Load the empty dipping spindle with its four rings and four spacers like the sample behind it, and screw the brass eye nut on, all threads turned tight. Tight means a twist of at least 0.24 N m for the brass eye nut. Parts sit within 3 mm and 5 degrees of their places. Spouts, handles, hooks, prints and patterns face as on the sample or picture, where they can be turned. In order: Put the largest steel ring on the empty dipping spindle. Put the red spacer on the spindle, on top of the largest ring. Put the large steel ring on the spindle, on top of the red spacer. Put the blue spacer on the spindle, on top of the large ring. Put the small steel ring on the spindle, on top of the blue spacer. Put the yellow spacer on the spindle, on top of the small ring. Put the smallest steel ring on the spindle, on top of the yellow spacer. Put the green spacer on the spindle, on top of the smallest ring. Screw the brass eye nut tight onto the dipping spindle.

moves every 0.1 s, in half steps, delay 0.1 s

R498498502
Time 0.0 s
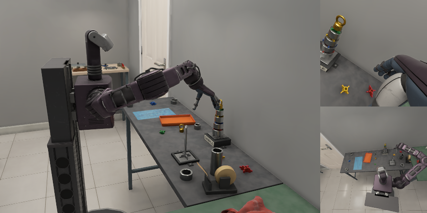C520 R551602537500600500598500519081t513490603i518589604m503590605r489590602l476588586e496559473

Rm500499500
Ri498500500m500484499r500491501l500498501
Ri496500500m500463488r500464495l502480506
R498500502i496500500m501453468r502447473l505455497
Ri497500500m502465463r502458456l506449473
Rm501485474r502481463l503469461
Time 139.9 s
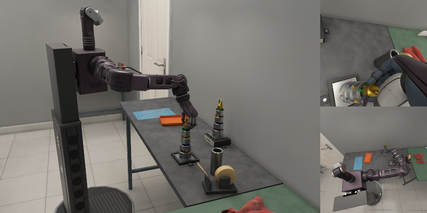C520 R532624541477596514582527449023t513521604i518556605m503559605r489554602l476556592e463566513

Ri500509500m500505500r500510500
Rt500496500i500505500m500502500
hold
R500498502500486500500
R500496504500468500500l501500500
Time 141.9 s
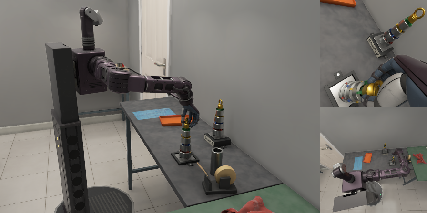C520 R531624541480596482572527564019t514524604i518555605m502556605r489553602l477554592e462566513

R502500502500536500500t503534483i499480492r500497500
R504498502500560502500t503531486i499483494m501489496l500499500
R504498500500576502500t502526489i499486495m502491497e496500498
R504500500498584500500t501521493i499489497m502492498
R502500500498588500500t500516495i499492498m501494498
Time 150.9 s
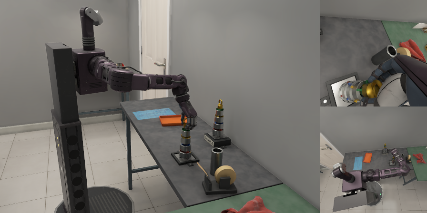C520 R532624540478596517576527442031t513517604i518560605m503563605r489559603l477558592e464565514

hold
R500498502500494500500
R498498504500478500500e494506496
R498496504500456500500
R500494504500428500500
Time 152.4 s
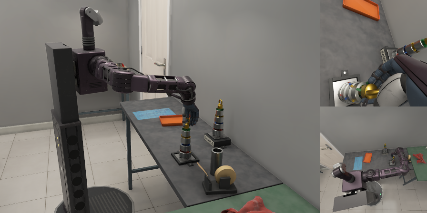C520 R531624541489596475537528589025t513519604i517556605m503556605r489559603l477558592e465567514

R498504502500442500500
R498502502500472500500t501512497i500493498m500496499r500494500l500496500
Rt502529489i500485494m501493497
Rt503534485i499482493m501491496
R500500502498500500500t502527490i499487496m501493497
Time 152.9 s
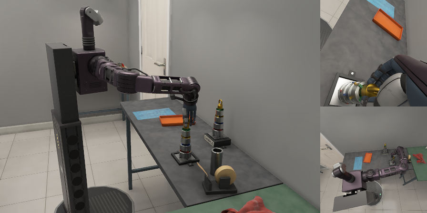C520 R531624540499596473504527596019t514522604i518553604m503555605r489552603l477553592e469568516

Rt502528489i499486495m500490496r500497500l500498500
Ri500485495
R502500502500510500500t502526490i500486496
R504500504500534500500t501522492i499489496m501492497
R504500504498564500500t500517494i499492497m501494498e481500488
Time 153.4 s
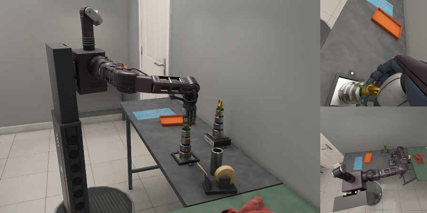C520 R531624540497596473510527596018t514523604i519552605m503555605r489549603l477551592e469568516

R504500502498588500500t500513496i499494498
R506500501498604500500t499511497i499496499m501495499
R504500500500608500500e473494486
R504500500500608500500t500513496i499494498
R502500498500610500500t501514496m500493498
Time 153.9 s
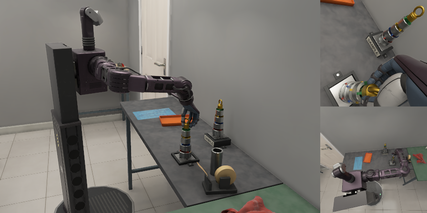C520 R531624541477596484579528555020t513522604i518553605m503556606r489549603l477551592e462566513

R502500498500610500500t501515496i500493498
R500500498500610500500t501516495i500492498m500492497
R500500498500600500500t501517495
R498500500500576500500t501516496i499492498
R498500502500548500500t500510498i499495499m501495499
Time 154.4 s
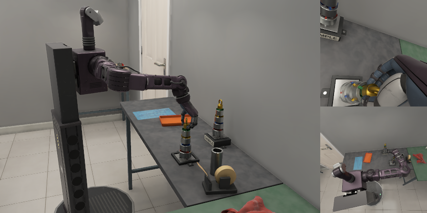C520 R532624541474596509591527468019t513523604i518553605m503556605r489549603l477551592e461565513

R498500502t500501500i500499500m500499500
R498500502500506502500t500498500i500502500m500502500r500502500l500502500
Rt500496500i500504500m500504500r500504500l500504500
Rt500493500i500509500m500508500r500512500l501509500
Ri500510500m500508500l500512500
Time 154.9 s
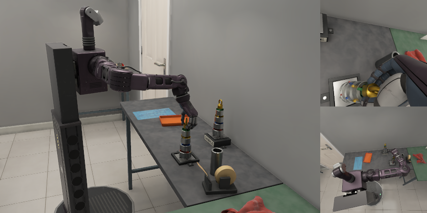C520 R532624541476596513585527454026t513520604i518557605m503559606r489551603l477554592e463565513

Ri500506500m500504499r500510500l500511499
Ri499505500r500506499
Ri499501500
Rr500502500l500501500
R498498504500494500500i500499500
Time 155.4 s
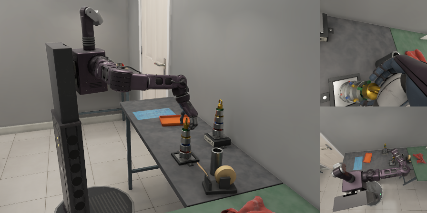C520 R532624541476596513585528455038t513514604i517565605m503565605r489564602l477566591e463565513

R498496504500478500500e492506495
R500496504500456500500
R500496504500436500500
R498496504500422500500
R498496506500418500500
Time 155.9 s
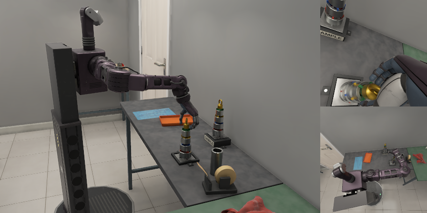C520 R531624541472596503595528489038t513514604i517564605m503565605r489565602l477566592e461566513

R498498504500418500500t500510500i500490500m500491500r500495500l500494500
R498500504500416500500t500508499i500496499m500498500r500494500
R498502504500420500500t500502500i500498500m500498500r500497500l500498500
R498504504500428500500t500503500i500496500m500495500r500494500l500495500
R498504504500444500500t500498500i500496500m500495500l500495500
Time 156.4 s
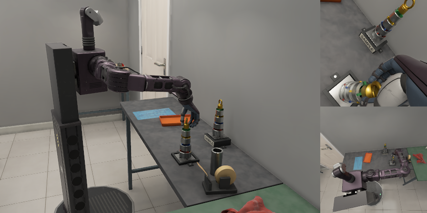C520 R531624541477596484578528556028t513520604i518560605m503561605r489560602l477562592e461565513

R498502504500470498500i500495500m500495500
Rt501512497i500495498m501498499r500496500l500496500
Rt502527491i500488496m501495498
Rt504538482i499481492m501491496
Rt504537481i499480492m500490495
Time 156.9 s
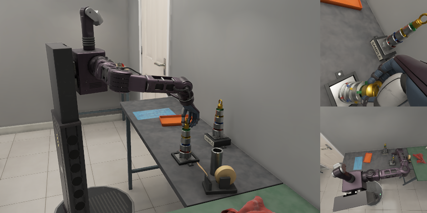C520 R531624541482596480566527570020t513523604i518554605m503556605r489553602l477555592e463566513

R502500502500502502500t504538479i499479491m500487495
R504500502500522502500t504535482i499480492m501487495
R504500500498548500500t503531485i499482493m501488495e492502495
R502502498498572500500t501527488i501485495m501489496
R504500496500588502500t499515494i502492498m501493499r500495500l500495500
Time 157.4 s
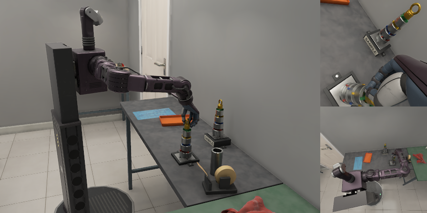C520 R531624541478596485581527553000t517541598i515547602m503552603r489553602l477554592e462566513

R500500496500596502500t498502500i501494498m500496500
R498500496498598500500t497497503i500496500m500499501
R497500494498598500500t496495503m500499501r500497500l500497500
R499500494500596500500t496494503i500498500
R499502494500578500500t496495502r500497500l500497500
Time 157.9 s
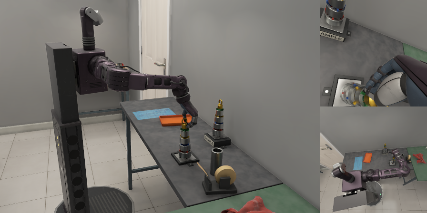C520 R532624541473596508592528473000t518538601i517547604m504550604r489547603l476549592e461565513

R498500498498556500500i500499500r500498499
R496500500498534500500t497495502i500503501m500502501r500501499l500502501
Rt497488502i500510502m500508501r500510500l499510501
Rt497482502i500516501m500511500r500512500l500517500
Rt497483501i500514500m500512500r501513500l501512500
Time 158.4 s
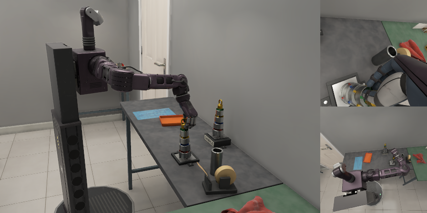C520 R532624541479596517576527441013t516528604i517553606m504554605r489553603l476553593e464565514

Rt497487500m500509500r501509499l501508499
Rt499495500m500504500l501505499
Rt500499500m500501500
R500500502500498500500m500499500
R500498502500486500500e498506498
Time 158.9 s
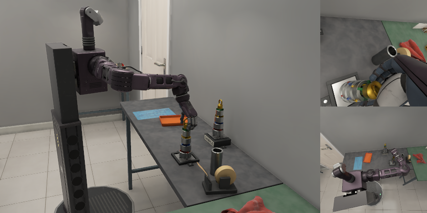C520 R532624541478596517577527442039t513514605i517564605m504565605r490564602l477566592e464565514

R500496504500468500500
R499494506500442500500
R498494506500418500500
R498496504500408500500
R498498504500404500500
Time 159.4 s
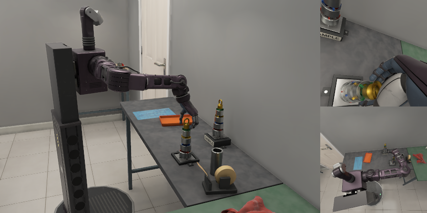C520 R532624541473596507593528477038t513514605i517564605m504564605r490564602l477566591e461565513

R498498504500402500500e498510498
R498498504500402500500
R498498504500402500500
R496500504500402500500t500504500i500497500m500496500r500497500l500496500
R496500504500404498500t500506500i500490500m500490500r500495500l500494500
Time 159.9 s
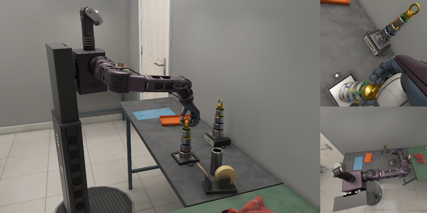C520 R531623541479596482571528565038t513514605i517564605m504564605r490564602l477566591e462566513

R496502502500404498500t500506500i500493500m500495500
R496504502498414500500t500506500i500495500m500495500r500495500l500495500
R496504502498430500500t500505500i500497500m500497500r500496500l500495500
R498502502500458500500t500508498i500496499m500497499r500492500l500493500
R498502504500484500500t502521493i500489497m500495498
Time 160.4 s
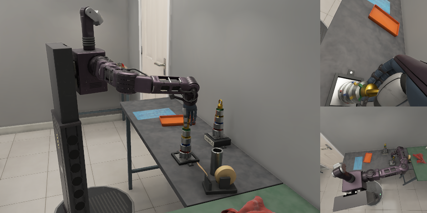C520 R531624540498596473507527596023t513520605i517556605m504556606r490557602l477557592e468568516

Rt502530488i500486495m500493497
R500500502
Ri499486495m500491497r500498500l500498500
R500500504t502526490i499487496m500492497
R500500504498522500500t501523492i499488497m501493498
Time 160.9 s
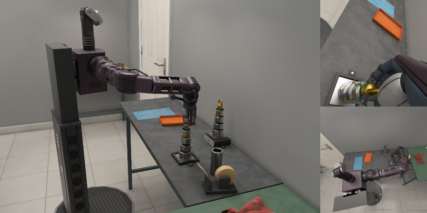C520 R531624540499596473504527596019t513523604i518554605m503555605r490550602l477552592e469568516

R502500504498548500500t501519494i499490497m501494498
R504500504500572500500t501515496i499493498m501496499
R504502504500588500500t501511497i499495498m500497499
R504500502500594500500t501508498i499497499
R504500502500594500500t502507498i499498499m500498499e477498488
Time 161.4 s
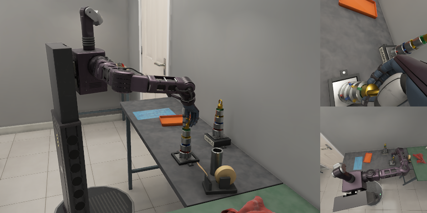C520 R531624541484596477555528579020t512522605i518554605m503555605r490549602l477551591e465567514

R502500502500594500500t502509498i500497499
R502500500500594500500t503514497i500494499m501496499
R502500500500594500500t503520493i500491497m501494498
R500500500500594500500t504524491i499488496m501492497
R500500500500578500500t503522492i499489496
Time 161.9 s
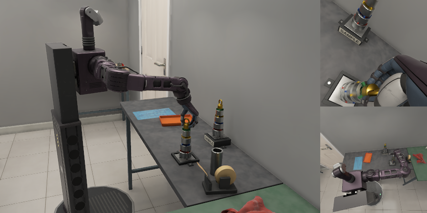C520 R531624541473596498596527509019t513523604i518554605m504556605r490549602l477551591e460565512

R500500500500556500500t502518494i499490497m500492497
R500500502500532502500t500507498i500496499m500496499
R500500502500512502500t500499500i500501500m500501500r500501500l500501500
Rt500497500i500503500m500503500r500503500l500503500
Rt500496500i500505500m500505500r500505500l500505500
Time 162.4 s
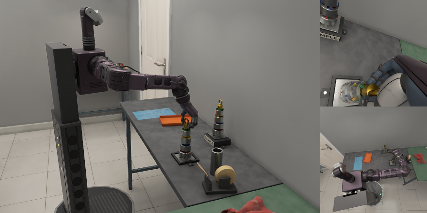C520 R532624541474596507593527475022t513522604i518555605m503557605r490550602l477552592e462565513

Rt500492500i500509500m500508500r500510500l500513500
Rt500494500m500505500r500510500
Ri500504500r500509500l500509500
hold
R498498504500486500500r500503500
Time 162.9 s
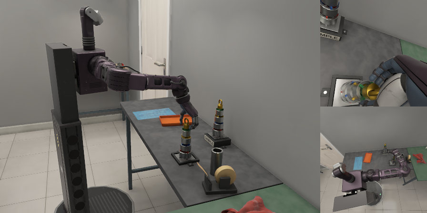C520 R532624541473596507593528475037t513515604i518564605m503564605r490563602l477566592e462565513

R498496504500468500500
R498494504500438500500e492508495
R498494504500406500500
R498496504500392500500
R496498504500386500500t500503500i500497500m500497500r500497500l500496500
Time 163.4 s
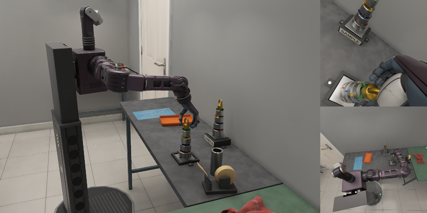C520 R531623541473596492592528527037t513514604i518564605m503564605r490565602l477566592e460566512

R496500506500384500500t500504500r500494500l500494500
R496500504500386500500t501516497i499493499m500496499
R498502502500404498500t500504500i500496500m500495500r500495500l500495500
R498504502500424498500t500499501i500497501r500495500l500495500
R498504504500454500500t499496501i500497501m500496501
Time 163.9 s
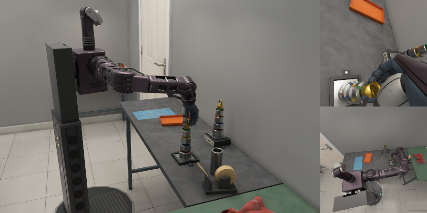C520 R531624540491596474531527591025t514521604i518558605m503559605r490558602l476559592e466567515

Rt499502500i500499500m500499500r500496500l500497500
Rt501522494i500489497m500494498r500499500l500499500
Rt504538484i499482493m500490496r500497500l500497500
Rt506543476i499478490m501488495
R502500504498522500500t505539479i499480491m501489496
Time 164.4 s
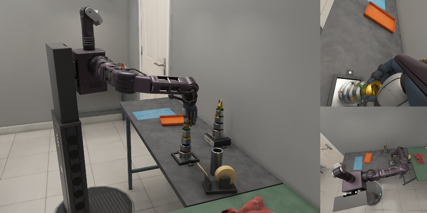C520 R531624540495596474518527595018t514524604i517554605m503555605r490553602l476555592e468568516

R504500504498550500500t502535482i499480492m501488496r500497500l501497500
R504500504498574500500t500531486i499483494m501490497
R504500502498588500500t499525490i501486496m501491498
R504500500500596500500t497518493i502490497m501493498e477498488
R504500500500598500500t496512496i501493498m501495498
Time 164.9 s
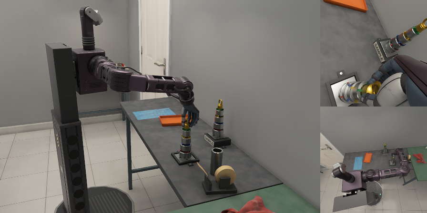C520 R531624541481596480567527569018t515524604i517554605m503556605r490549602l477551592e463566513

R504500500500598502500t496508498i501496499m501496499
R504500498500598502500t498507499i500497500
R502500498500600500500m500496499
R500500498500598500500t501508498i500498499
R500500498500580500500t501506498i500499499m500497499
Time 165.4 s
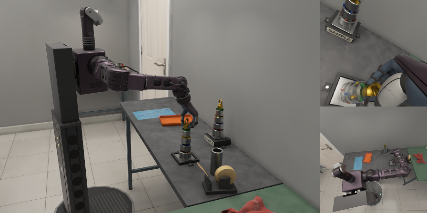C520 R532624541473596503596527490020t511522605i518554606m504556606r490549602l477551592e461565512

R498500500500558500500t501504499m500497499
R498498502500532500500t500502500i500499500m500499500
Rt499499500i500500501m500501500r500501500l500501500
R498500502t499497500i500502500m500503500r500503500l500503500
Rt500495500i500504500m500504500r500505500l500505500
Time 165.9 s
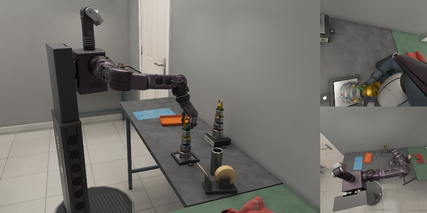C520 R532624541476596513586527456023t512521605i518555606m504558606r490550602l477552592e463565513

R498500502t500492500i499511500m500509500r500514500l500513500
Rt501494500m500505500l500512500
Rt501497500i500506500l500509500
hold
Ri500499500
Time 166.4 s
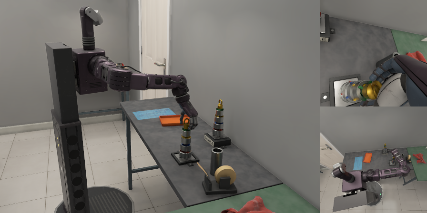C520 R532624541476596513586527457039t512514605i518565606m504565606r490564602l477566592e463565513

Rm500499500
R500498502500486500500
R500496504500468500500t500501500e492506495
R498494504500438500500
R498494506500410500500
R498496506500394500500
